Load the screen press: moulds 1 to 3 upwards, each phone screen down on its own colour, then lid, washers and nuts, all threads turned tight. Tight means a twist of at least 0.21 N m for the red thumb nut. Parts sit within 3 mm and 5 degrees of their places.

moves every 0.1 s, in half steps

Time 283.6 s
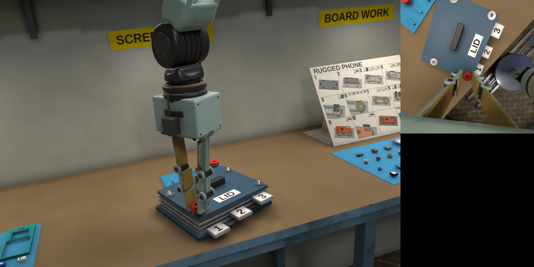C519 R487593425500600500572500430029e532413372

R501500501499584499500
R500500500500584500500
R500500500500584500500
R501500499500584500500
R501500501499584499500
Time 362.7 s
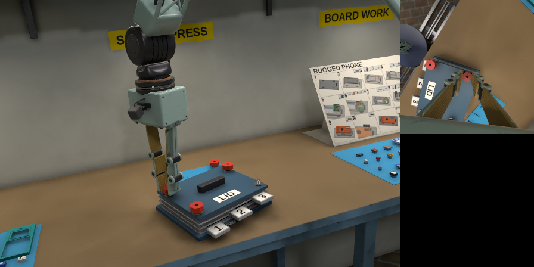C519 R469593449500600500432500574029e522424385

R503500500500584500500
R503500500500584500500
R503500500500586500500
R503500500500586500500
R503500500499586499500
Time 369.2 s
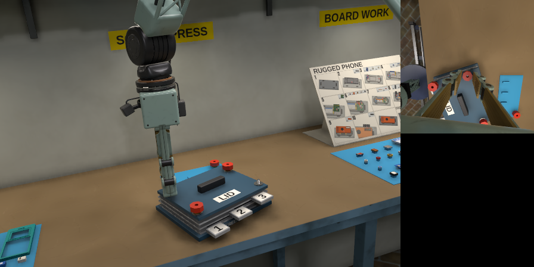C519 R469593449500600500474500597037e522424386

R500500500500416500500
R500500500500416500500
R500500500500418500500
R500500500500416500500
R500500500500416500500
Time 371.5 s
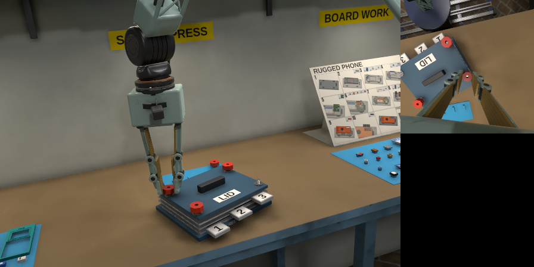C519 R469593449500600500400500510029e521424386

R501500501500586500500
R501500501500586500500
R503500500500586500500
R503500500500586500500
R503500500500586500500
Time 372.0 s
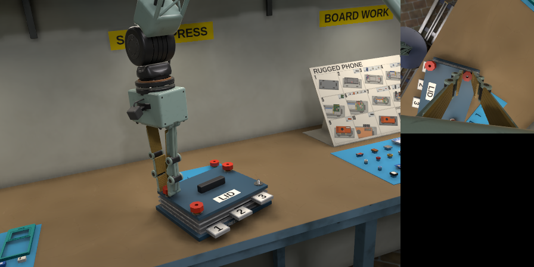C519 R469594449500600500435500576029e522424386

R503500500500584500500
R503500500500584500500
R503500500500586500500
R503500500500586500500
R503500500500586500500
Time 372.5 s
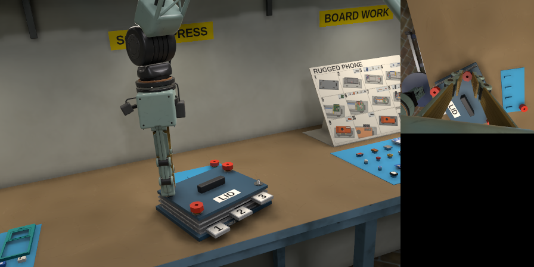C519 R469594449500600500504500600029e522424386

R503500500500584500500
R503500500499584499500
R503500500499586499500
R503500500499586499500
R501500499500586500500
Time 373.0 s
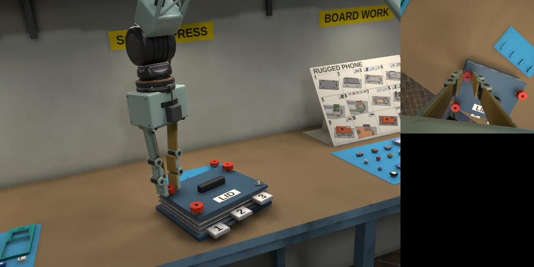C519 R469594449500600500572500570029e522425386

R501500499500586500500
R501500499500586500500
R503500500499584499500
R503500500499584499500
R501500499499586499500
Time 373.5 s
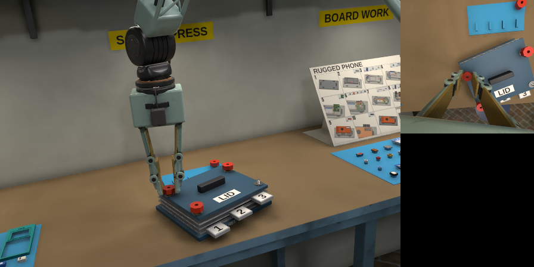C519 R469594449500600500600500502029e522424386

R501500499500586500500
R501500499500586500500
R501500499500584500500
R501500499500584500500
R501500499500584500500
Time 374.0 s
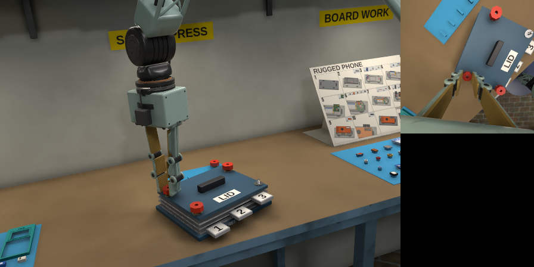C519 R469594449500600501574500433029e522424386

R501500499500586500500
R501500499500586500500
R501500499500584500500
R501500499500584500500
R500500500499586501500
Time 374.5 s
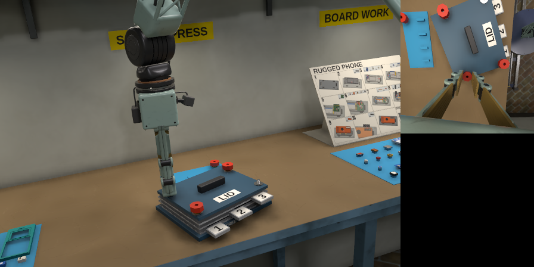C519 R469594449500600501508500400029e521424385

R500500500499586501500
R500500500500584500500
R500500500499584499500
R500500500500576500500
R500500500500548500500
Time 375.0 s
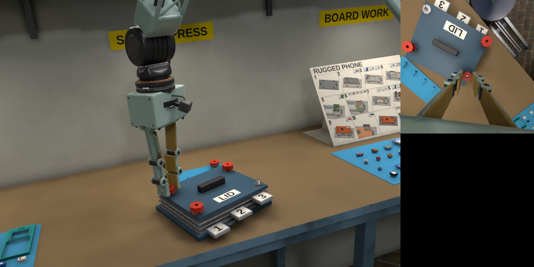C519 R469594449500600500440500420029e522425386

hold
hold
R500500500500498500508
hold
R501500501500500500500
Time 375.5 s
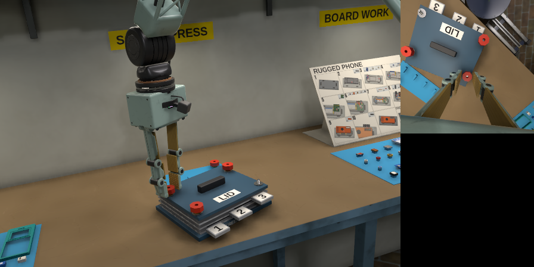C519 R469594449500600500438500421037e522425386

hold
R500500500
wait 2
R500496500
R501486501500498500500
R503474506500492500504
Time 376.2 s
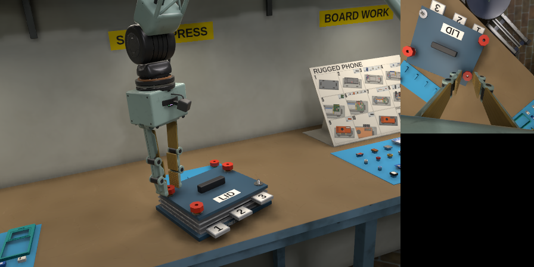C519 R469592449500600500439500421037e522424385

R510470518500476500500
R514476534500458500500
R521490549500440500500
R524498558500428500500
R527504561500424500500
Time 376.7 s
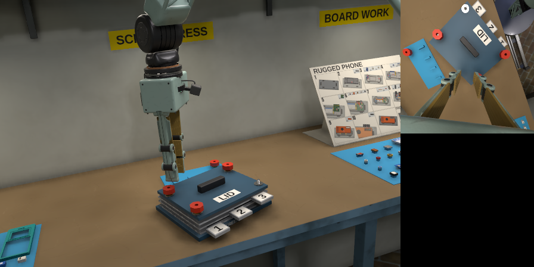C519 R474588460500600500482500402041e526424389

R527504561500422500500
R527506561501422499500
R527510564503422500500
R528512562503424500500
R528510562503424500500
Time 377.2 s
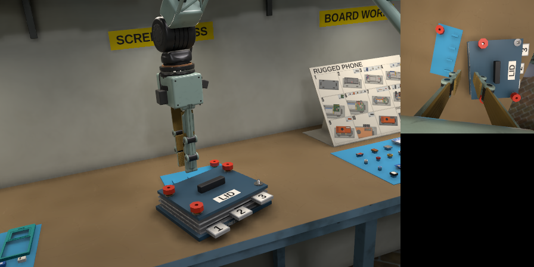C519 R481590476500600499549499413041e529429399

R527510561503424500500
R525510562503422500500
R525510562503422500500
R527512561501422499500
R527512561503422500500
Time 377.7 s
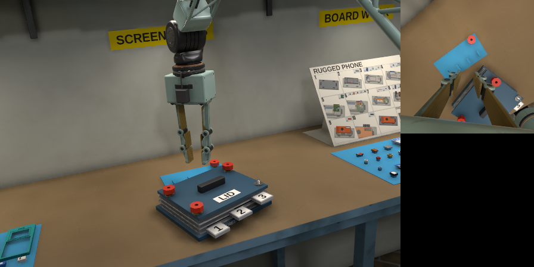C519 R488593492500600499594500465041e532436409

R528510562503424500500
R527510561503424500500
R527510561503424500500
R527510561503422500500
R525510562503422500500
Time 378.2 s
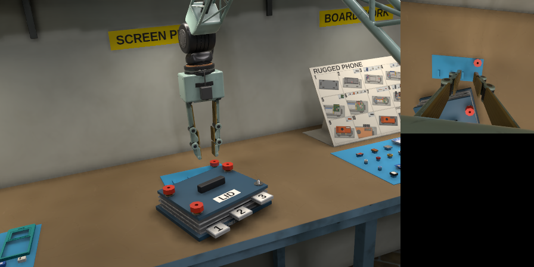C519 R495595508500600499594500533041e535444418

R524510558503428500500
R523510551503436500500
R517506537503452500500
R511506525503470500500
R506504514503484500500
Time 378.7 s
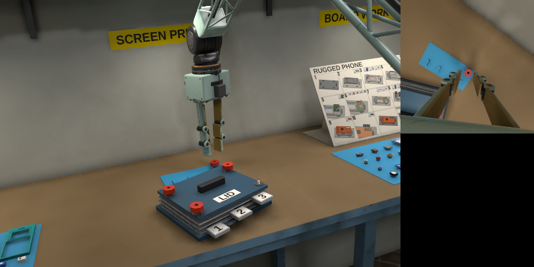C519 R499597518500600499571501571041e538450425

R501500507501492499500
hold
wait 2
R500500500
hold
hold
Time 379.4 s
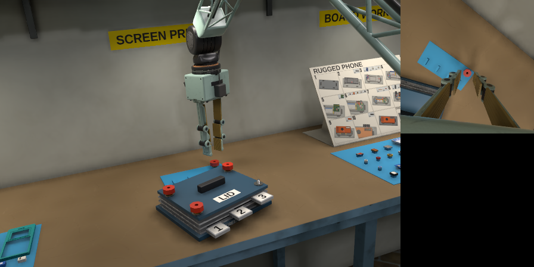C519 R499597518501600500569500572041e537450426

R500514500
R500528500
R500542500
R501546499
R501538499501500501500
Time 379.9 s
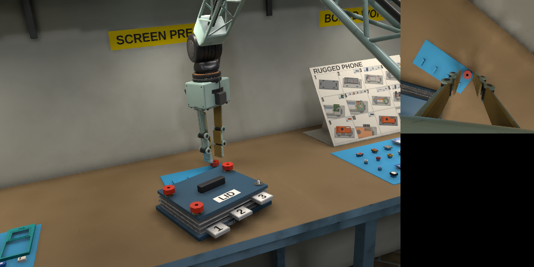C519 R499604518501600500569500572041e536454428

R501524501
R501508499
R500504500
hold
R500500500500500500460
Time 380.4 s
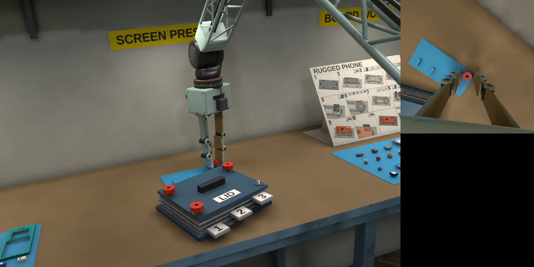C519 R500607518500600500569500572041e536455429

R500500500
hold
hold
hold
hold
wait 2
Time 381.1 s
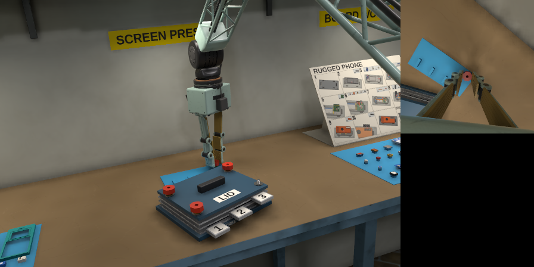C519 R500607518500600500569500572028e536455429

R500488497500496500500
R503476492500490500500
R510466476500474500500
R518464459500454500500
R525460441499434499500
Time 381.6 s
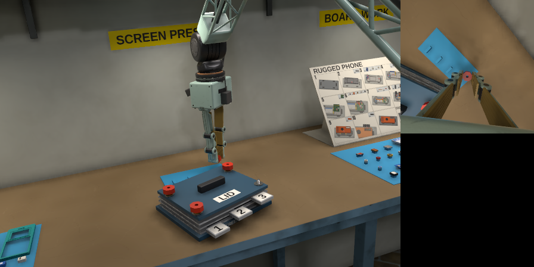C519 R502601512500600501550499587028e538448424

R528452432499422499500
R530450428497418497500
R531450426496416499500
R531456426496416499500
R533462425496416499500
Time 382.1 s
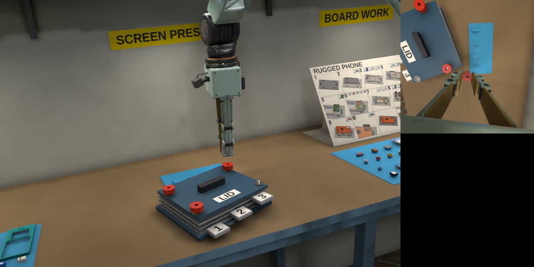C519 R510589494499600502478498598028e545431409

R531472424497416497500
R531482426497416497500
R531494426496416496500
R531500426494416497500
R530504425496416499500
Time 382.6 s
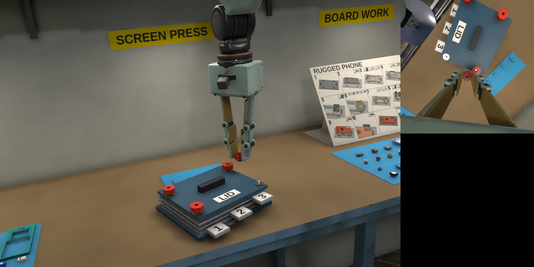C519 R518586475500600501417499556028e550420396

R531504426499416499500
R530506428499418499500
R528508432497422497500
R524508442496434499500
R521506453496448499500
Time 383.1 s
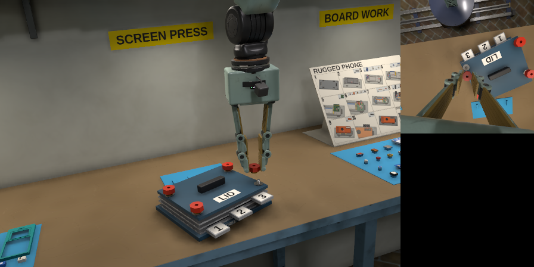C519 R525588458499600501400500492028e554413387

R514506469496464499500
R507508482499478499500
R503508492499490499500
R500504497
R500502500
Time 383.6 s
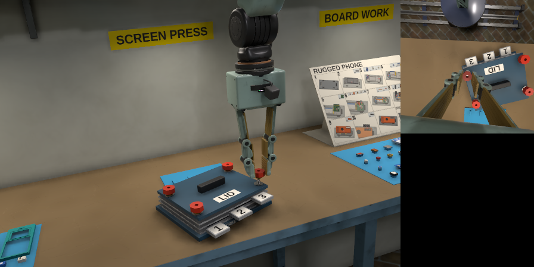C519 R526589454500600500403500478028e554413385

hold
hold
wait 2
R500500500500498500500
hold
hold
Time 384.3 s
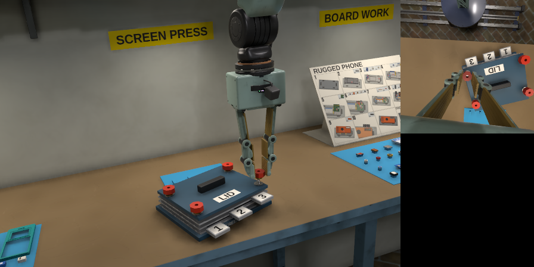C519 R526590454500600500403500477028e554413386

R499502501500506500500
R497504500500512500500
R497508500
R500510500
R500512500
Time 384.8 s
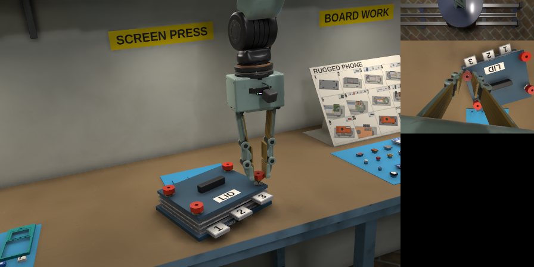C519 R526591454500600500402500482028e554414387

R500510500
hold
hold
hold
R500500500501536501508
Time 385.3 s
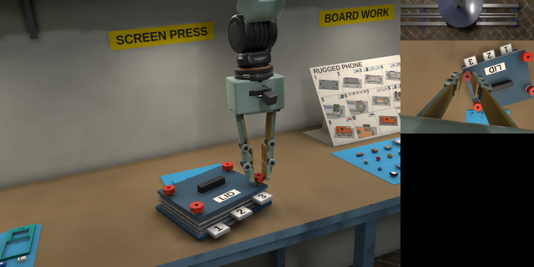C519 R526592454500600500401500484028e553414388

R501500501501570501500
R501500501500586500500
R501500501500586500500
R501500501500588500500
R501500501500588500500
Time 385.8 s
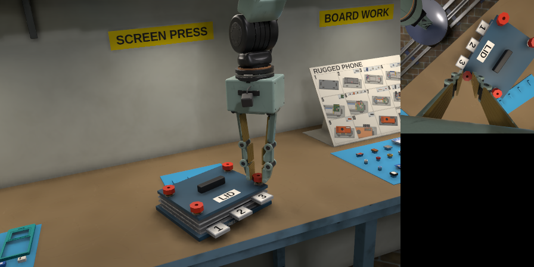C519 R526592454500600500418500557029e553414388

R501500501500586500500
R501500501501586499500
R503500503501586499500
R503500503500588500500
R503500503500588500500
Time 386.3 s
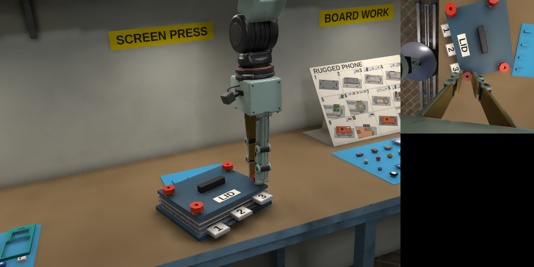C519 R526593454499600500482500598029e553414388

R503500503500588500500
R504500501501586499500
R504500501501586499500
R504500501501586499500
R504500501500586500500
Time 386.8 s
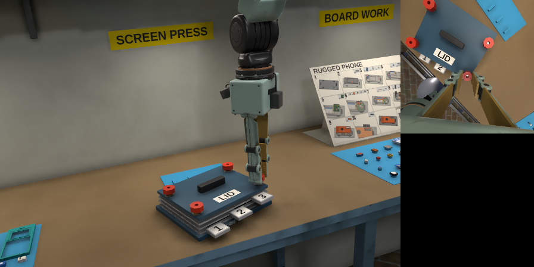C519 R526593454499600500556500583029e554414388

R503500500500588500500
R503500500499588499500
R503500500499588499500
R504500499499586499500
R504500499500586500500
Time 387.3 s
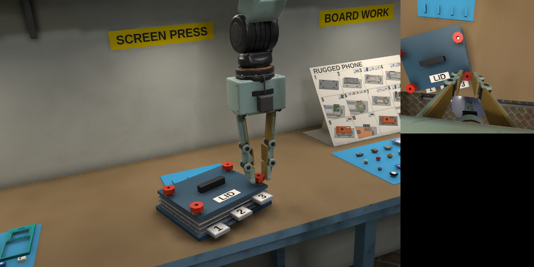C519 R526593454500600500598500519029e554414388

R504500499500586500500
R504500499499588499500
R504500499499588499500
R504500499499586499500
R503500497500586500500
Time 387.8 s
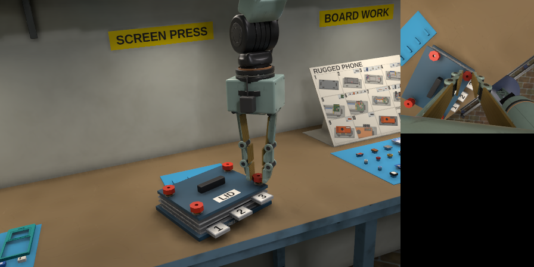C519 R526593454500600500583501445029e554414388

R503500497499584499500
R503500497499584499500
R501500499499586499500
R501500499500586500500
R501500499500586500500
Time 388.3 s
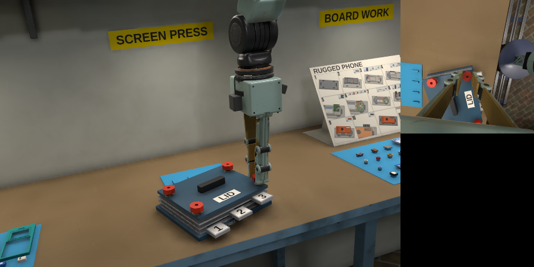C519 R526593454500600500522500402029e553414388

R501500499500586500500
R501500499500588500500
R501500499500588500500
R501500499500588500500
R500500500500586500500
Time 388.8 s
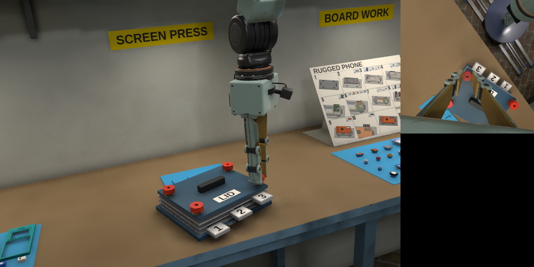C519 R526593454500600501446501416029e553414387

R500500500499586501500
R500500500499570501500
R500500500500538500500
R500500500500512500500
hold
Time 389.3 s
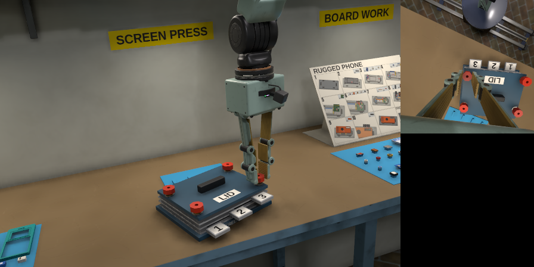C519 R526593454500600500417500444029e553414388

hold
R500500500500500500510
R500500500500500500508
hold
hold
hold
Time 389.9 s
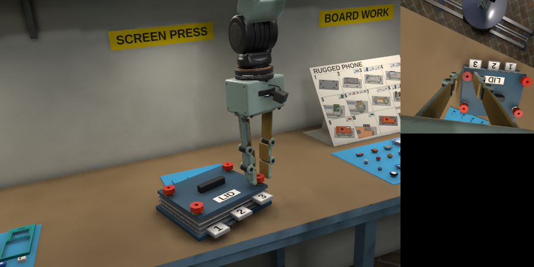C519 R526593454500600500417500444037e553414388

hold
R500500500500484500500
R501500499500454500500
R503500500500428500500
R503500500500416500500
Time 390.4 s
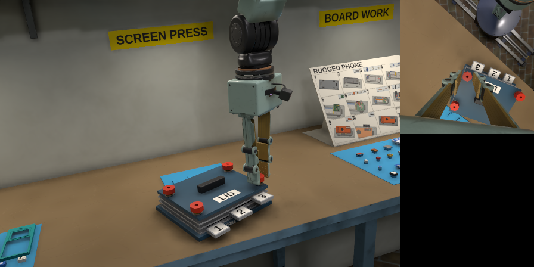C519 R526593454500600500443500418037e553414388

R500500500500416500500
R500500500500416500500
R500500500500416500500
R500500500500416500500
R500500500500416500500
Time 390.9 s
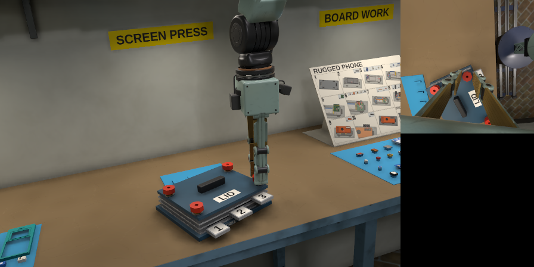C519 R526593454500600500515500401037e554414388

R500500500500416500500
R500500500500416500500
R500500500500416500500
R500500500500416500500
R500500500500416500500
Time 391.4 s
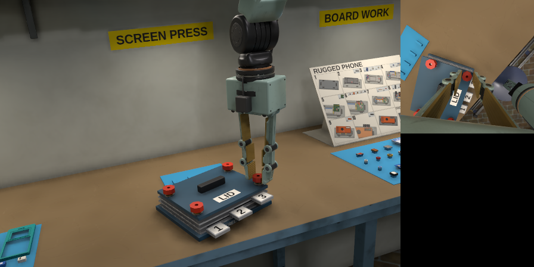C519 R526593454500600500579500438037e554414388

R500500500500416500500
R500500500500418500500
R500500500500418500500
R500500500500416500500
R500500500500416500500
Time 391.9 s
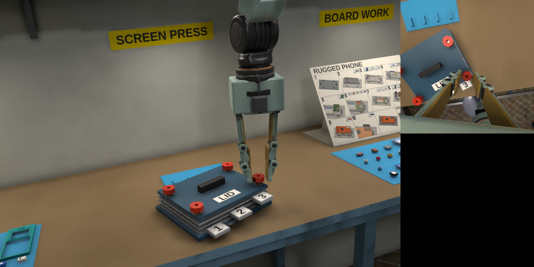C519 R526593454500600500600500509037e554414388

R500500500500416500500
R500500500501416499500
R500500500501416499500
R500500500500416500500
R500500500500418500500
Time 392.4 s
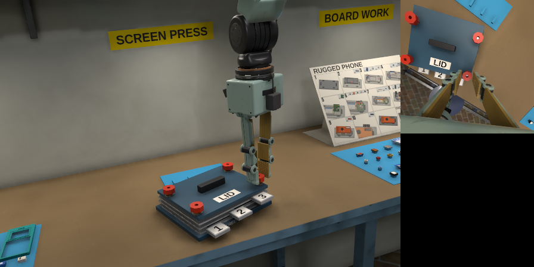C519 R526593454500600500566500575037e553414388

R500500500500416500500
R500500500500416500500
R500500500500416500500
R500500500500418500500
R500500500500416500500
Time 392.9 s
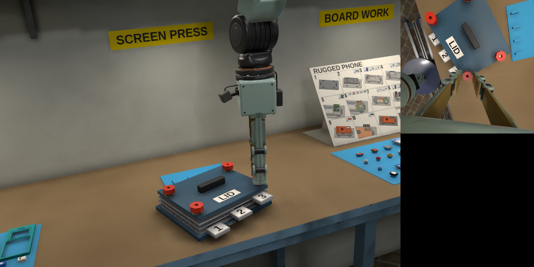C519 R526593454500600500498500600037e553414388

R500500500500416500500
R500500500500416500500
R500500500500416500500
R500500500500416500500
R500500500500418500500
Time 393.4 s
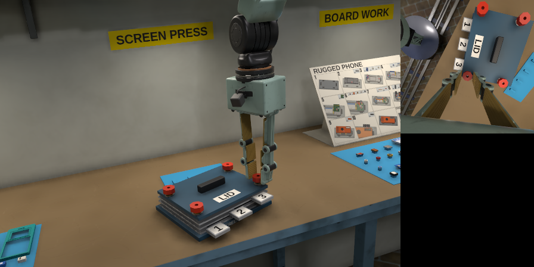C519 R526593454500600500429500571037e553414388

R500500500500418500500
R500500500500416500500
R500500500500422500489
R500500500500450500500
hold
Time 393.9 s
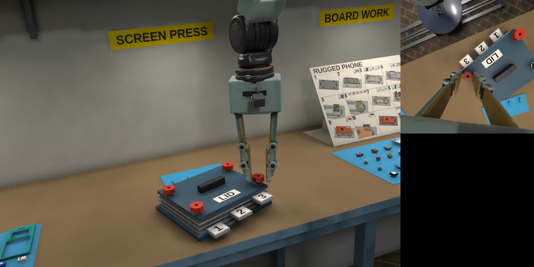C519 R526593454500600500402500518031e553414388

R500500500500498500500
hold
hold
R501500499500506500500
R501500499500534500500
R501500499500566500500
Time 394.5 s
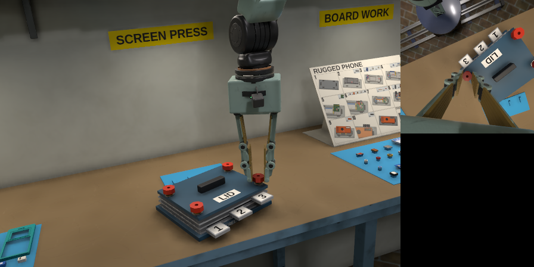C519 R526593454500600500404500527029e553414388

R501500499500582500500
R501500499500586500500
R501500499500586500500
R501500499500586500500
R501500499500586500500
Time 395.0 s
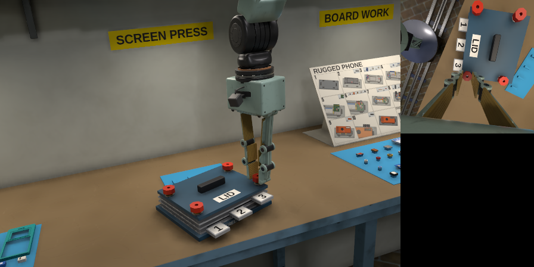C519 R526593454500600500446500584029e553414388

R501500499500588500500
R501500499500588500500
R501500499500586500500
R503500500500586500500
R501500501500586500500
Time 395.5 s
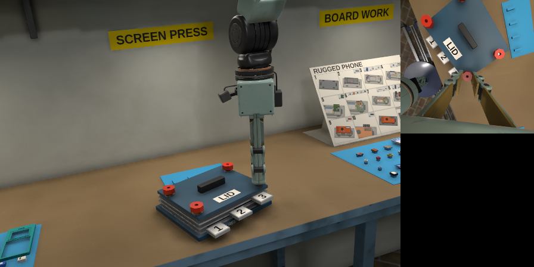C519 R526593454500600500520500598029e553414388

R501500501500586500500
R500500500500586500500
R501500501500586500500
R501500501500586500500
R501500501500586500500
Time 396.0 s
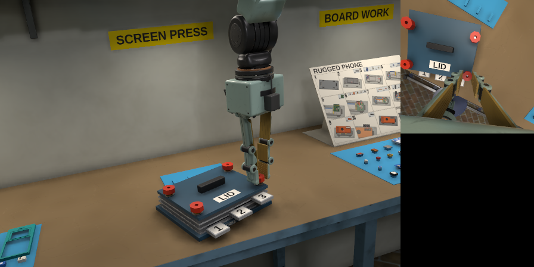C519 R526593454500600500582500558029e553414388

R501500501500584500500
R501500501500584500500
R501500501500586500500
R501500501500586500500
R503500500500586500500
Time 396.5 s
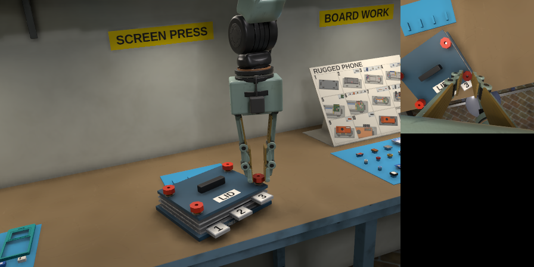C519 R526593454500600500599500486029e553414388

R503500500500586500500
R503500500500586500500
R503500500500586500500
R503500500500584500500
R503500500500584500500
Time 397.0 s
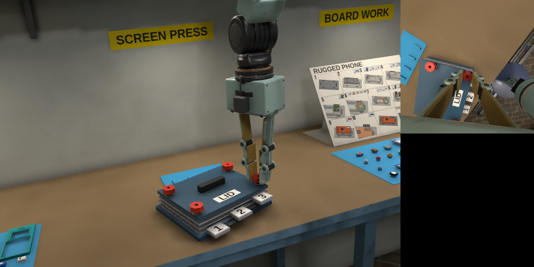C519 R526593454500600500563500422029e553414388

R503500500500586500500
R503500500500586500500
R503500500500586500500
R503500500500586500500
R503500500500584500500
